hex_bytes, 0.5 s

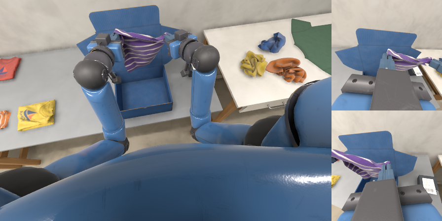R 11 371 472, -46 34 82, 87 0 49, 2. L -182 341 436, 4 28 96, 100 0 -4, 2. Base. Camera 1594, 0 92 40, 100 0 0

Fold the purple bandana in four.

800800800800800800F6B800804805800800800F82827EE3800
